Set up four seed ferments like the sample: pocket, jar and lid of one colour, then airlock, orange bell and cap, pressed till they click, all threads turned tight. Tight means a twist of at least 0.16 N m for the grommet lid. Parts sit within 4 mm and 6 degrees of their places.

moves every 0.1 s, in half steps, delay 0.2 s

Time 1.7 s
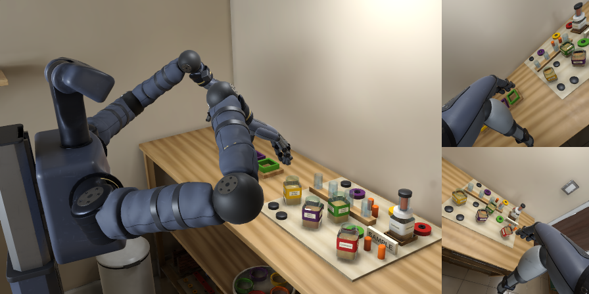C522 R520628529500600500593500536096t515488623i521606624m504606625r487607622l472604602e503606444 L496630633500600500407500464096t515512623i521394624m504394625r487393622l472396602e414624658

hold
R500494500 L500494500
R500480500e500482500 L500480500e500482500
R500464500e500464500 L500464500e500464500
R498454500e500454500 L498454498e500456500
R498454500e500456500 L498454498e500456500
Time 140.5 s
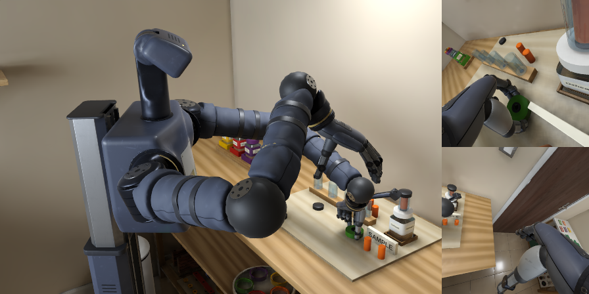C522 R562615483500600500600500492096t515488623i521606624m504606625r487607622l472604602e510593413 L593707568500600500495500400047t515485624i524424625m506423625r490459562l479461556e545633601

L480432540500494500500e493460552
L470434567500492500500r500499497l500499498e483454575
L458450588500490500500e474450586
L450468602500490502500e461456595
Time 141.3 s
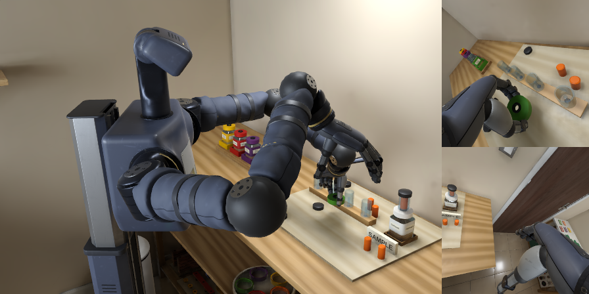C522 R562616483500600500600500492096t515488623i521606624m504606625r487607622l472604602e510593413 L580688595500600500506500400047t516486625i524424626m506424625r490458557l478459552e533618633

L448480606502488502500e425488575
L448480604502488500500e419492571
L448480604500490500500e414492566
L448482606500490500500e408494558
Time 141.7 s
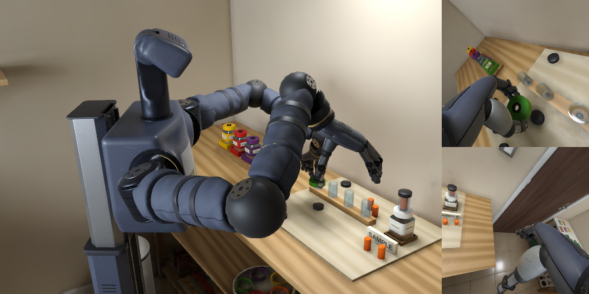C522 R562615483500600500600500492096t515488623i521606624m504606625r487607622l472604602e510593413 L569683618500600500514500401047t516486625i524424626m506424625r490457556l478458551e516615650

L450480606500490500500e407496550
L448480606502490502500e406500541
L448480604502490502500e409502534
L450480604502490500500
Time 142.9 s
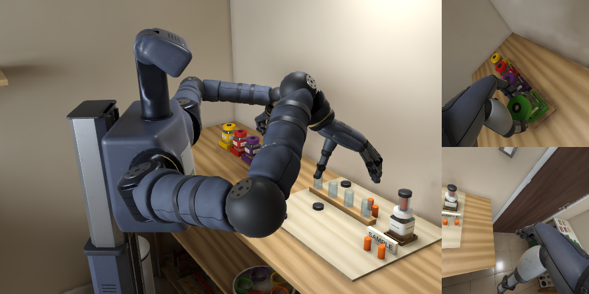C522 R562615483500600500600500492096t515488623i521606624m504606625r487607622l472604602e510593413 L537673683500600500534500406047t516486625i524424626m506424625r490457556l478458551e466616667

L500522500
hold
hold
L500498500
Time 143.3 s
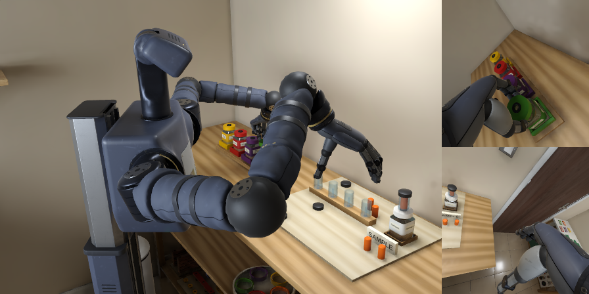C522 R562615483500600500600500492096t515488623i521606624m504606625r487607622l472604602e510593413 L534679689500600499537500407047t516486625i524424626m506424625r490457556l478458551e464616667

L500500500
L502506498
L500510498
L500510498
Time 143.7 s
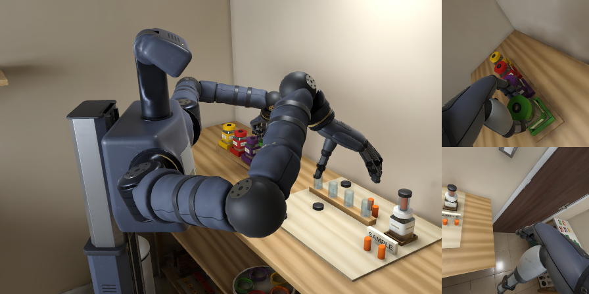C522 R562615483500600500600500492096t515488623i521606624m504606625r487607622l472604602e510593413 L535679689500600500537500407047t516486625i524424626m506424625r490457556l478458551e465616667

L500510500
L500510500
L500512500
L500512500
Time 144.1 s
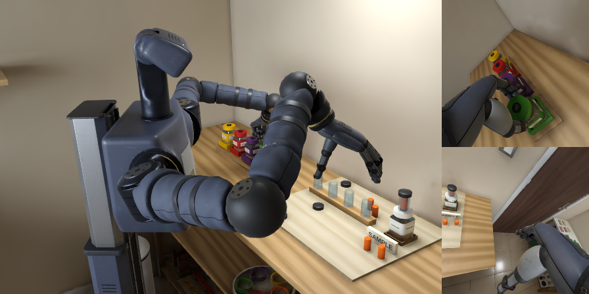C522 R562615483500600500600500492096t515488623i521606624m504606625r487607622l472604602e510593413 L535681689500600500537500407047t516486625i524424626m506424625r490457556l478458551e465616667

L500508500
L500500500
hold
hold
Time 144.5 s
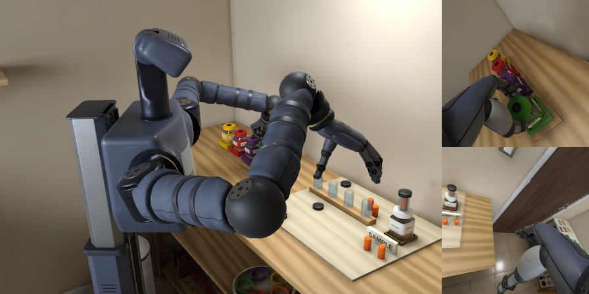C522 R562615482500600500600500492096t515488623i521606624m504606625r487607622l472604602e510593413 L535682689500600500537500407047t515486625i524424626m506424625r490457556l478458551e466616667

hold
hold
hold
L500500500500524500500
L500502500500550500500
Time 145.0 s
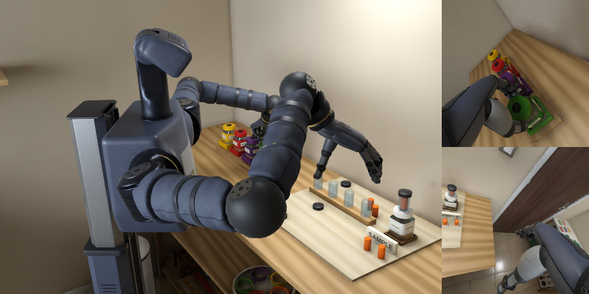C522 R562615483500600500600500492096t515488623i521606624m504606625r487607622l472604602e510593413 L535682689500600500537500407047t515486625i524424626m506424625r490457556l478458551e465616667

L500502500500576500500
L502504500500596500500
L502504500500606500500e411494486
L500504500498606500500
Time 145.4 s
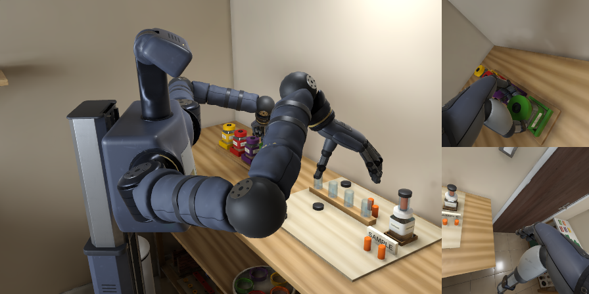C522 R562615483500600500600500492096t515488623i521606624m504606625r487607622l472604602e510593413 L535682689499600500485500401047t516486625i524424626m506424625r490457556l478458551e453615666

L500504498498598500500
L500504498498592498500e465460487
L500504498498582498500e493442493
L500504498500568500500e510452499
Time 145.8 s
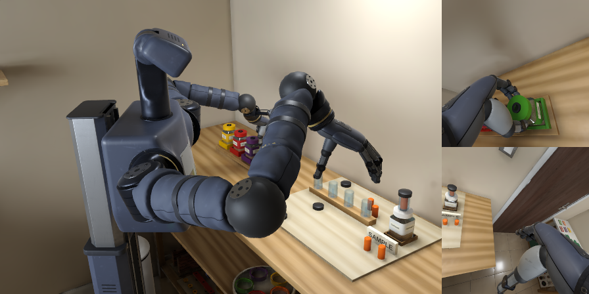C522 R562615483500600500600500492096t515488623i521606624m504606625r487607622l472604602e510593413 L535682688499600500423499437047t516486625i524424626m506424625r490457556l478458551e440610663

L500504498500558500500
L500504500500556500500
L500504500498558500500
L500504500498564500500
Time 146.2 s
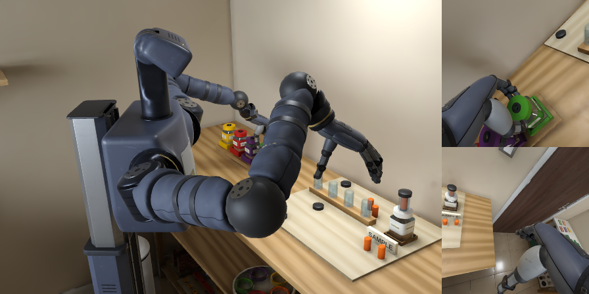C522 R562615483500600500600500492096t515488623i521606624m504606625r487607622l472604602e510593413 L535682688499600501402500478047t516486625i524424626m506424625r490457556l478458551e441606662

L500504498498566500500
L500504498500576500500
L500504498500590500500
L500504498498600502500
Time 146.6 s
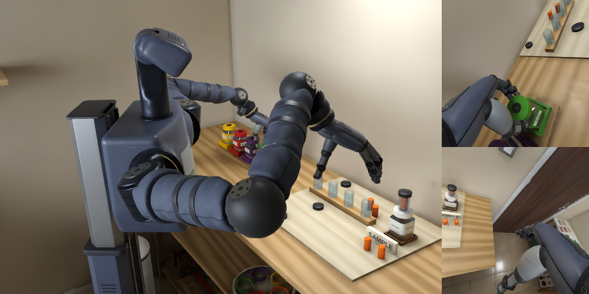C522 R562615483500600500600500492096t515488623i521606624m504606625r487607622l472604602e510593413 L535683688500600501404500527047t516486625i524424626m506424625r490457556l478458551e444614664

L500504498498606502500
L500502498500608502500
L498502498500608500500
L498504498500608502500
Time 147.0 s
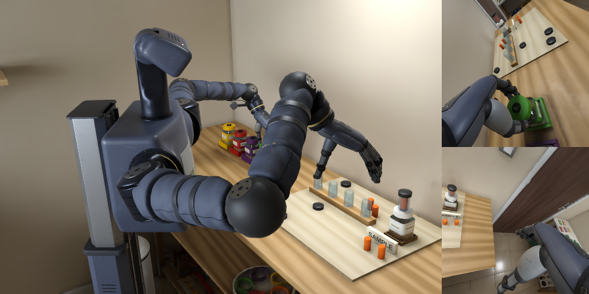C522 R562615483500600500600500492096t515488623i521606624m504606625r487607622l472604602e510593413 L535683688500600500441500581047t516486625i524424626m506424625r490457556l478458551e458617667

L498504498500608502500
L500502498500588502500
L500502498500546502500t500470493i499515496m500514496
L500502498500514502500
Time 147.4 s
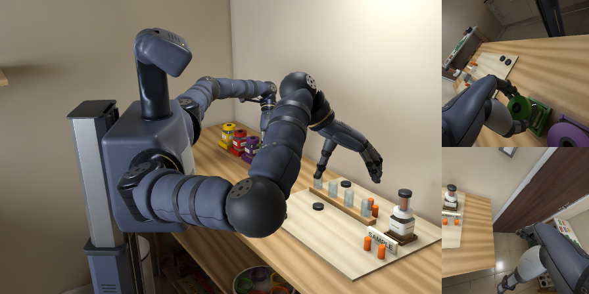C522 R562615483500600500600500492096t515488623i521606624m504606625r487607622l472604602e510593413 L535683688501600500514500599047t516486625i524425626m506424625r490457556l478458551e481616665

hold
hold
Lt500483498i499508499m500508499
L500502498500498502500t500498500i500501500m500501500
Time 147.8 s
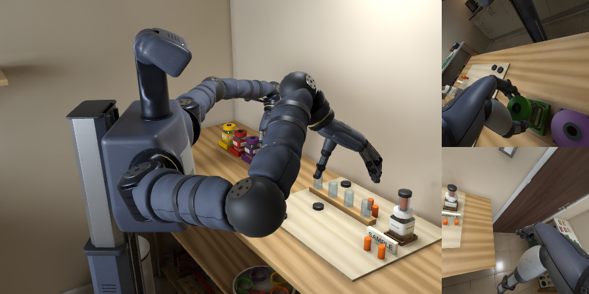C522 R562615483500600500600500492096t515488623i521606624m504606625r487607622l472604602e510593413 L534683688500600500526500596047t515487624i524425625m506425625r490457556l478458551e486617664

L500502500500492500500t500501500i500499500m500499500
L502502500500480500500t501502500i500497500m500497500
L502502500500448500500t501503500i500496500m500496500
L500500500500416500500t501505500i499492500m500493500r500501502l500501501
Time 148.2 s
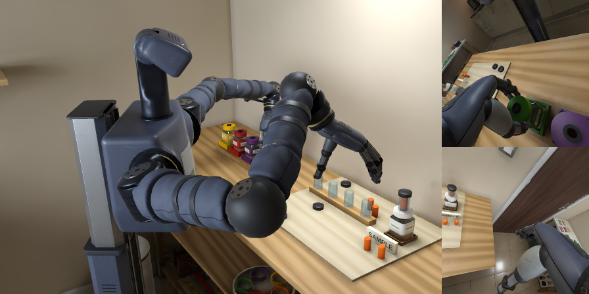C522 R562615483500600500600500492096t515488623i521606624m504606625r487607622l472604602e510593413 L535683688500600500519500598052t515489624i525423625m506423625r490457556l478458551e485617665

L498498500500400500500t500504500m500493500r500501504l500502504
L498496498498396500500t500501500l501503504e391506504
L500496498498396500500r500501506l501501505
L502498500500396498500t500498500e390506490
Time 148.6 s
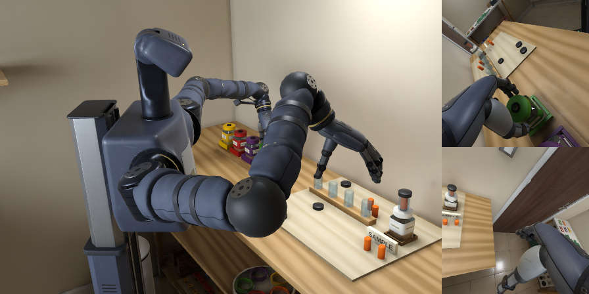C522 R562615483500600500600500492096t515488623i521606624m504606625r487607622l472604602e510593413 L535683688499600500454499589063t515494625i524416625m506415625r490458559l478460554e466616667

L502498500500396498500r500501505l500500503
L500498498500400498500r500500502
L500498500500412498500r500500502l500500502
L502498500500424498500
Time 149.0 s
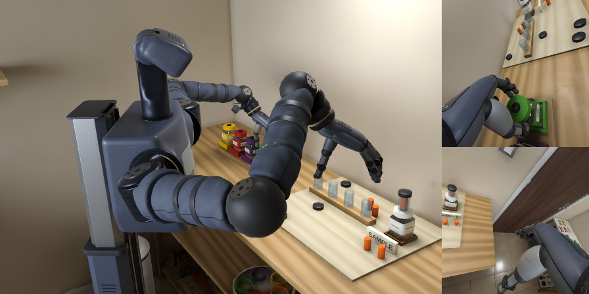C522 R562615483500600500600500492096t515488623i521606624m504606625r487607622l472604602e510593413 L535683688499600500405499532062t516492625i524415625m506415625r490460565l478461558e446615664

L502500500500430500500e483456492
L502500500500438500500
L500500500500444498500
L500500498500446500500e506476499
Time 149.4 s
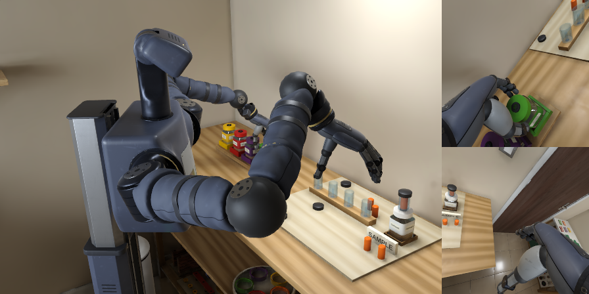C522 R562615483500600500600500492096t515488623i521606624m504606625r487607622l472604602e510593413 L535683688499600500402499481062t516492625i524415625m506415625r490459566l478460559e441606663

L500500498500444500500
L502500500500436500500
L500500502500430500500e511520507
L502498504500424498500
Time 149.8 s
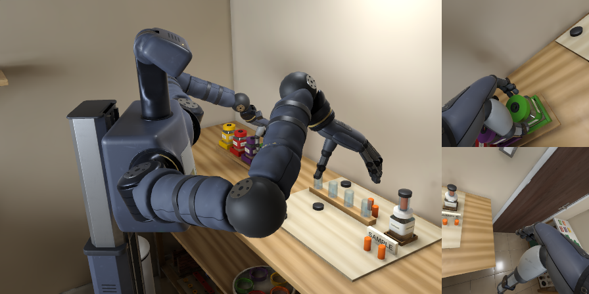C522 R562615483500600500600500492096t515488623i521606624m504606625r487607622l472604602e510593413 L535683688499600500419499442062t516492625i524415625m506415625r490459566l478460559e442603663

L502498504500412498500
L500500502500402500500
L500500500502398502500
L500500500500396502500
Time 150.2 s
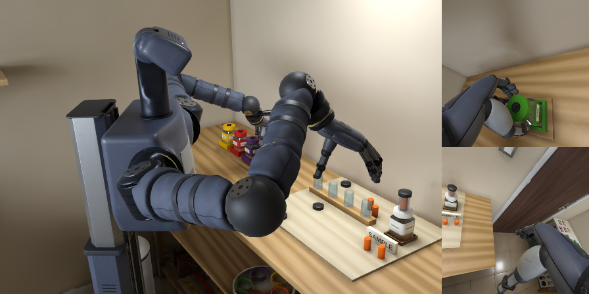C522 R562615483500600500600500492096t515488623i521606624m504606625r487607622l472604602e510593413 L535683688501600499469500405062t516492625i524415625m506415625r490459566l478460559e450608665

L498502500500396502500
L498500500500396502500
L498500498500396502500
L498500498498414502500
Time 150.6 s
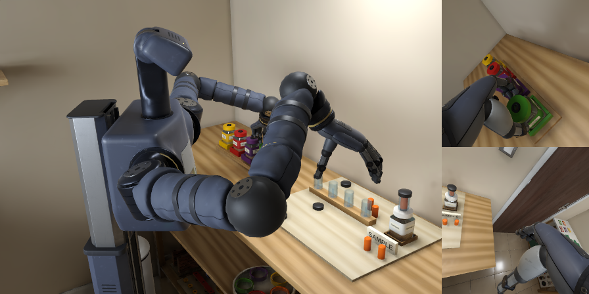C522 R562615483500600500600500492096t515488623i521606624m504606625r487607622l472604602e510593413 L535683689500600500544500410062t516492625i524415625m506415625r490459566l478460559e468613667

L500502498498452502500
hold
hold
hold
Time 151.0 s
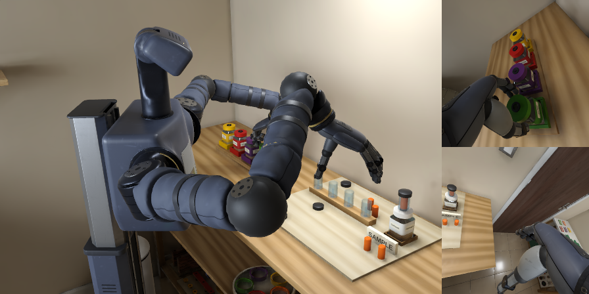C522 R562615483500600500600500492096t515488623i521606624m504606625r487607622l472604602e510593412 L535683688500600500576500435062t516492625i524415625m506415625r490459566l478460559e477615666

Lt499494500i500507500m500507500
Lt500499500i500501500m500501500
Lt500490499i499505500m500505499r500500499l501500499
Lt500496500i500505500m500505500r500501500l501500500
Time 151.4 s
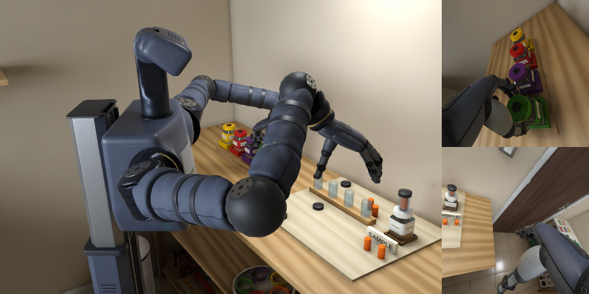C522 R562615483500600500600500492096t515488623i521606624m504606625r487607622l472604602e510593413 L535683688500600500576500435055t515489625i524419625m506418626r490459566l478460559e477615666

Lt500496500i500505500m500505500
Lt500497500i500501500m500501500
Lt501485498i499505500m500505499r500499498l500500499
Lt501474495i499510498m500510497r500500497l500500497
L500500500500508498500t502470493i499514498m500513497r500500497
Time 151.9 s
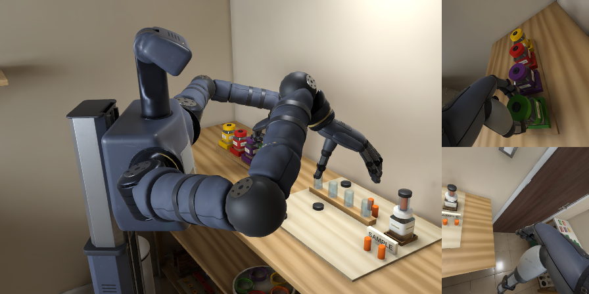C522 R562615483500600500600500492096t515488623i521606624m504606625r487607622l472604602e510593413 L535683688500600500576500435050t515486624i524421625m506421625r490460566l479460559e477615666

L498500500500530498500t502472494r500500497l501500498
L498500500500556500500t502471493i499516497m500515496r500500497l501499498e459494504
L500500500500582500500r500500497l500500498
L500502500500600500500r500500497l500500498
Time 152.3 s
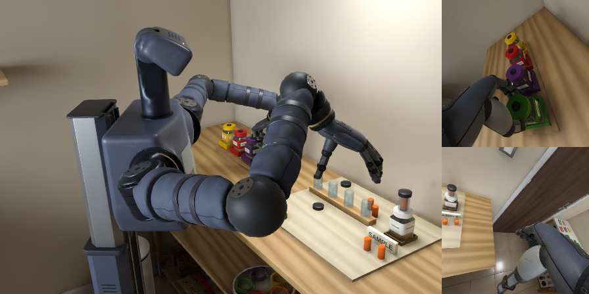C522 R562615483500600500600500492096t515488623i521606624m504606625r487607622l472604602e510593413 L535683688500600500560500420047t515484624i524422625m506421625r490460562l479460556e472614667

L500502500500606498500e412474496
L500500498500608500500i498514498r500499497l500499498
L500502498500608500500e411478486
L500502498500604500500
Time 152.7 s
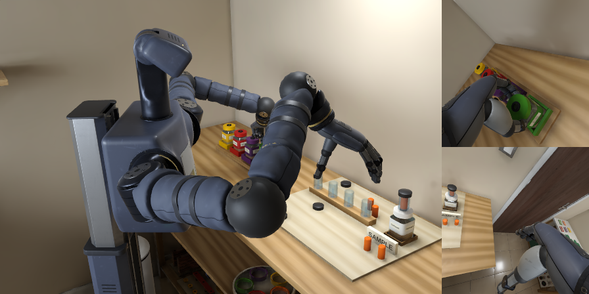C522 R562615483500600500600500492096t515488623i521606624m504606625r487607622l472604602e510593413 L535683688499600500487500401047t515484624i524422625m506422625r491460559l479460553e455609666

L500502498498594498500t503471493r499499499l500499498
L500502498498586500500
L500502498498572500500
L500502500498558500500i498516498r500498499e501468494
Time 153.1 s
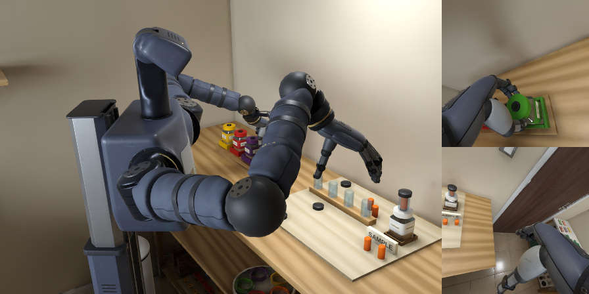C522 R562615483500600500600500492096t515488623i521606624m504606625r487607622l472604602e510593413 L535683688499600500425499434047t515484624i524422625m506421625r490459557l478458551e443604663

L500502500498550500500
L500502500500548500500
L500502500500550500500
L498502500500554500500
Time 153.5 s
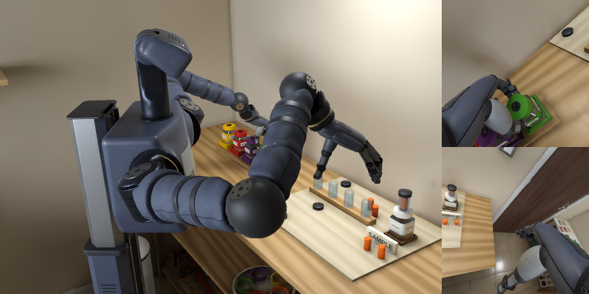C522 R562615483500600500600500492096t515488623i521606624m504606625r487607622l472604602e510593413 L535683688499600500405499468047t515484624i524422626m506422625r490457556l478458551e443600662

L498502498500558500500
L500502498500560500500
L500502498500570500500
L500502498500588500500
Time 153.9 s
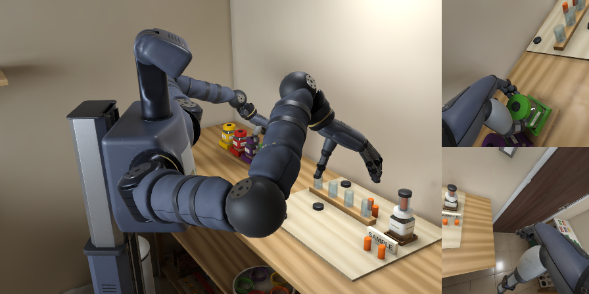C522 R562615483500600500600500492096t515488623i521606624m504606625r487607622l472604602e510593413 L535683688500600500400500509047t515484624i524422626m506422625r490457556l478458551e442610663

L498502498500602502500
L500502500500608502500
L500502500500608500500
L500502498500608500500
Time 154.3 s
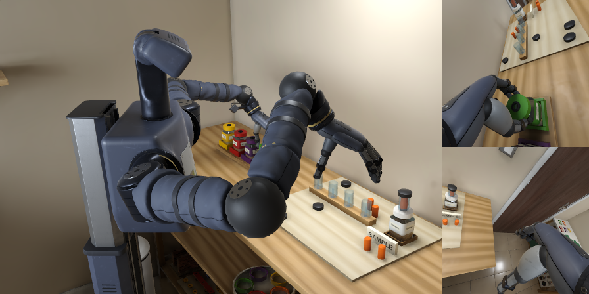C522 R562615483500600500600500492096t515488623i521606624m504606625r487607622l472604602e510593413 L534683688500600500431500572047t515484624i524422626m506422625r490457556l478458551e457616666

L498502498500598502500
L498502498500582502500
L498502498500566502500
L498502500502550502500
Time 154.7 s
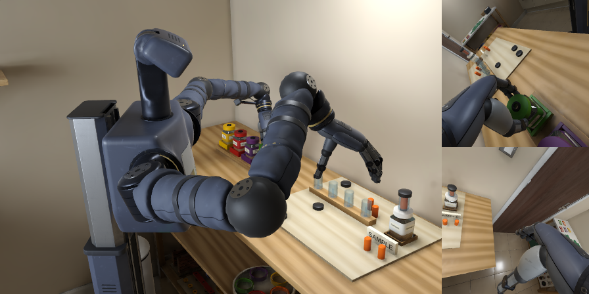C522 R562615483500600500600500492096t515488623i521606624m504606625r487607622l472604602e510593413 L535684688501600499494501600047t518484624i523422626m506422625r490457556l478458551e478617666

L496502500502538502500t497470493i499515497m500512497
L496502500500528502500
L498502500500518502500t495470492
hold
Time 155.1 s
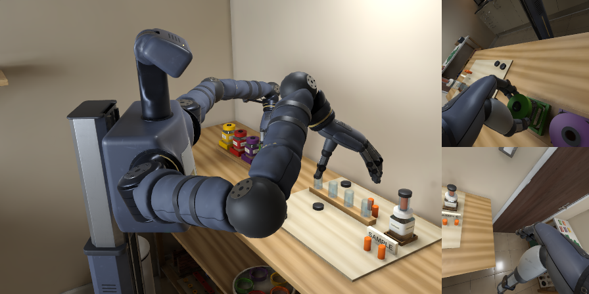C522 R562615483500600500600500492096t515488623i521606624m504606625r487607622l472604602e510593413 L535684688501600500523500597047t521485625i523422626m506423625r490457556l478458551e486617664

Lt494470492
hold
Lt493470492
Lt496485498i500508499m501506499
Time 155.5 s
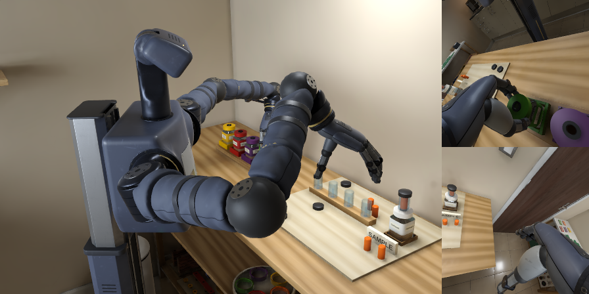C522 R562615483500600500600500492096t515488623i521606624m504606625r487607622l472604602e510593413 L535684688500600500526500597047t519484624i523422626m506423625r490457556l478458551e487617664

L496500500500504500500t501500500i500500501m500501500
Lt501501500i500498500m500499500
L498502500t500502500i500497500m500497500
L500500500t500503500i500496500m500496500
L500494500t499507500i500493500m500492500r500501502l500501501
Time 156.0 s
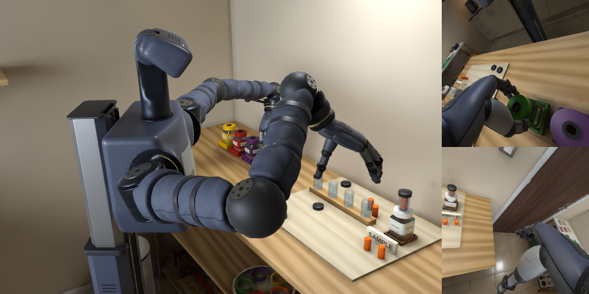C522 R562615483500600500600500492096t515488623i521606624m504606625r487607622l472604602e510593413 L534684688500600500527500596052t520487625i523420626m505421625r490457556l478458551e487617664

L500480500500498500500t497506500m500494500r500503503l501502505
L500464498t496503500i501497499m501496500r500502506l500501504
L512454483r500501504l501502504
L532454459t498499500l500501504
